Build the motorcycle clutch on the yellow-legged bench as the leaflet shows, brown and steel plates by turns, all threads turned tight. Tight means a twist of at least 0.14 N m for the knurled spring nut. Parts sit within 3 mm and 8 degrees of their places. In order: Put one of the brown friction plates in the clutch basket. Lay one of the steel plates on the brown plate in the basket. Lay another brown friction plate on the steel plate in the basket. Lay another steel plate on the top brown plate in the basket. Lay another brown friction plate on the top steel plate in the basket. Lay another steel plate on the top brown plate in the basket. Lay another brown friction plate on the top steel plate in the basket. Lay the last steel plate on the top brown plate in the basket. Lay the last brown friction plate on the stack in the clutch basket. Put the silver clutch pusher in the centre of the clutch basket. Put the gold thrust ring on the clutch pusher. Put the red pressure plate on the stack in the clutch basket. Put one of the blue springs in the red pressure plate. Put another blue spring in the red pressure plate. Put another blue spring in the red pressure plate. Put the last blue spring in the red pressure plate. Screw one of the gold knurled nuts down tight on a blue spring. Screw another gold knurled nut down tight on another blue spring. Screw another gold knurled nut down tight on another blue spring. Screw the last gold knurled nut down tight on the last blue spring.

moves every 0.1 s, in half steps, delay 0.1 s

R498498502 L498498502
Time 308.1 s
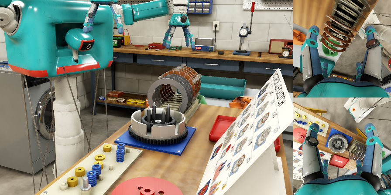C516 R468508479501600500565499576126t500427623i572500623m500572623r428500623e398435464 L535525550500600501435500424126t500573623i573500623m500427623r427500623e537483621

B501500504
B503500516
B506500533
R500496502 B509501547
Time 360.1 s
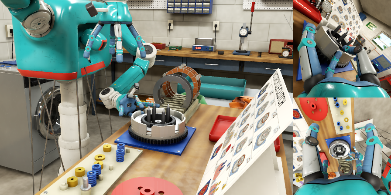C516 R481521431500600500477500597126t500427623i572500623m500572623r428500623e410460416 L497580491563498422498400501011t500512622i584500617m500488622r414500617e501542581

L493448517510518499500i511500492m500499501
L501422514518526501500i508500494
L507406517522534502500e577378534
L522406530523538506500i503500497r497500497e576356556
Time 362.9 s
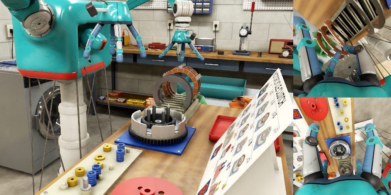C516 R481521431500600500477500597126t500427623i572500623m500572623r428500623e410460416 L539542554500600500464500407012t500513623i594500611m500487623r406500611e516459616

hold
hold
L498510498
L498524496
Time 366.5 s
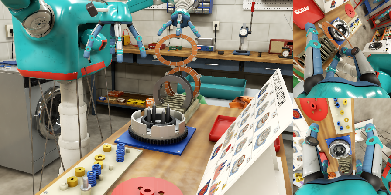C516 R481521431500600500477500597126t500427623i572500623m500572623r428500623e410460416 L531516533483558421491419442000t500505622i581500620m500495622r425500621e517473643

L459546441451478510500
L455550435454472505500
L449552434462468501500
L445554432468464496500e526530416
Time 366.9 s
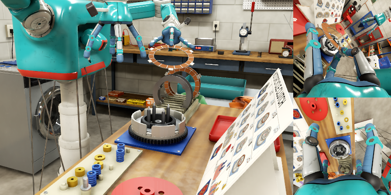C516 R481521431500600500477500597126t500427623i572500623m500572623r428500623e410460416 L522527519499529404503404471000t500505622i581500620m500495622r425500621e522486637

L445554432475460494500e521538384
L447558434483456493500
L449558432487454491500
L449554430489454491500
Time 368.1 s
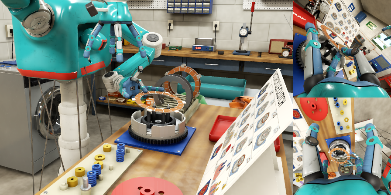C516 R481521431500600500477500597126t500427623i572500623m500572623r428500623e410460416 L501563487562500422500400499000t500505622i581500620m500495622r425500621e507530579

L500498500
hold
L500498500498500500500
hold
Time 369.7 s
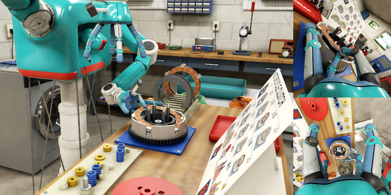C516 R481521431500600500477500597126t500427623i572500623m500572623r428500623e410460416 L500577487563503423502400498000t500505622i581500620m500495622r425500621e502538578

hold
hold
L498498500498500498500t500480485i503500498m500528476
L498498500496500496500t500493496i501500499m500511494
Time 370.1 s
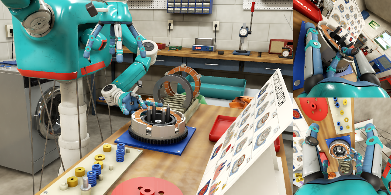C516 R481521431500600500477500597126t500427623i572500623m500572623r428500623e410460416 L500578487563502423501400498000t500505622i581500620m500495622r425500621e501538578

Lt500501500i501500500m500499500
L496498502498500498500t500502500i501500500m500498500
L491502509t500502499m500497499
L485506517t500503499m500496499
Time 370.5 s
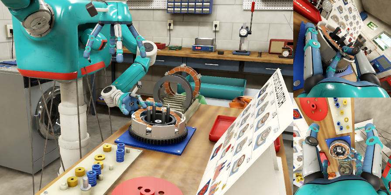C516 R481521431500600500477500597126t500427623i572500623m500572623r428500623e410460416 L500578488564500423500400500002t500509623i580500621m500493622r425500621e501539579

L482506525t500504500i506500496m500494501r491500495
L480498528502504500500i511500493m500493501r488500494
L488464521508516499500i510500493m500495501r485500491e539456513
L497428514516532499500i512500491
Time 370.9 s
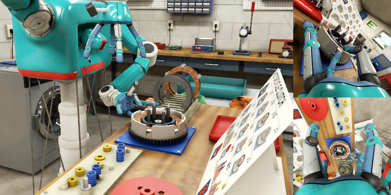C516 R481521431500600500477500597126t500427623i572500623m500572623r428500623e410460416 L496576493559502419500400497012t500512623i586500617m500486623r414500616e505537581

L507410512522544498500m500500501r492500494
L513408515524548498500m500501500r494500496
L524418522526548498500i506500495r496500497
L532432528526548498500i503500497r497500498
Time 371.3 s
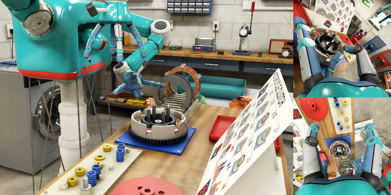C516 R481521431500600500477500597126t500427623i572500623m500572623r428500623e410460416 L498558496529517406495402481013t500513623i594500611m500486623r405500609e520507591

L540442531526550498500i503500498m500501500
L543450533528548498500r498500498
L540456531526546498500
L536462527524542498500
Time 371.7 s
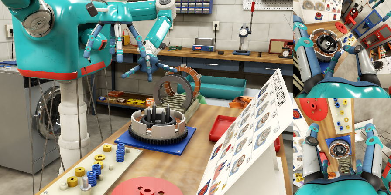C516 R481521431500600500477500597126t500427623i572500623m500572623r428500623e410460416 L506547502495535407484407466012t500513623i595500609m500487623r405500610e524486609

L536466527524540496500
L538466527524538496500i502500498e507566564
L540470529524534496500
L541472533532532494500
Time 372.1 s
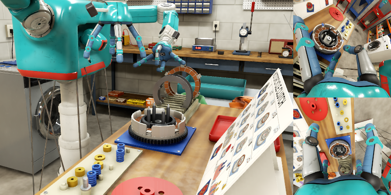C516 R481521431500600500477500597126t500427623i572500623m500572623r428500623e410461416 L515540509472552419471415456012t500513623i595500610m500487623r406500610e525495622

L535472533539532489500
L524482532545520485500
L516496531549504478500
L510506529548490472500
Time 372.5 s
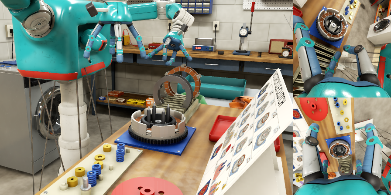C516 R481521431500600500477500597126t500427623i572500623m500572623r428500623e410461416 L521537517469577445455437437012t500513623i595500610m500487623r406500610e524483616

L506514524546482470500
L502518522544480471500
L502518522542480471500
L502518520540482471500
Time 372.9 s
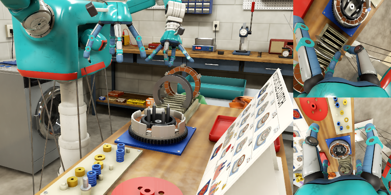C516 R481521431500600500477500597126t500427623i572500623m500572623r428500623e410461416 L523542523494596472456472415012t500513623i595500610m500487623r406500610e518466605

L503518518538482473500
L501512514529486480500
L501506508519492487500
L500502506510496493500
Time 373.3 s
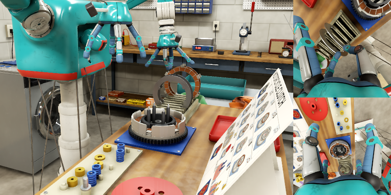C516 R481521431500600500477500597126t500427623i572500623m500572623r428500623e410461416 L524545526511599494463498407012t500513623i595500610m500487623r406500610e512460594

hold
hold
L496498500500500500500
hold
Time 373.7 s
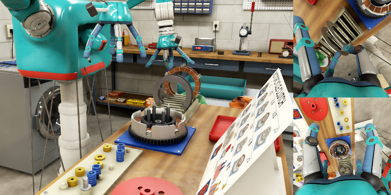C516 R481521431500600500477500597126t500427623i572500623m500572623r428500623e410461416 L524545526512599495464500407012t500513623i595500610m500487623r406500610e512460593

L498498500
hold
L498508498
L498522496
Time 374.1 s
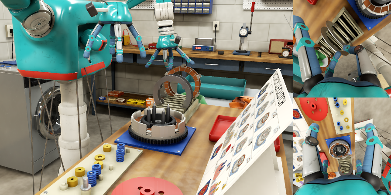C516 R481521431500600500477500597126t500427623i572500623m500572623r428500623e410461416 L524546526512599495463500407012t500513623i595500610m500487623r406500610e512460593

L500528498
L502526498
L500522500
L500518500t500497500i501500499m500503500r498500498
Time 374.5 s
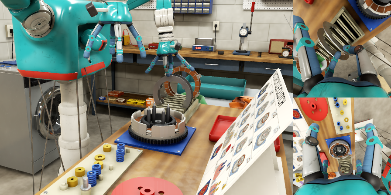C516 R481521431500600500477500597126t500427623i572500623m500572623r428500623e410461416 L525552526512599495463500407012t500513623i595500610m500487623r406500610e513464591

L500508500t500495500m500505500
Lm500505500
L498498502t500495500i502500498m500506500
Lt500495500m500506500
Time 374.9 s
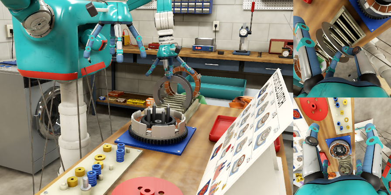C516 R481521431500600500477500597126t500427623i572500623m500572623r428500623e410461416 L525554526512599495464500407002t500507623i594500610m500492624r406500610e513464590

Lt500495500m500506500
Lt500492494i501500499m500514490r499500499
Lt500482485i499500501m500528475r501500501
Lt500474476i496500503m500537460r504500503
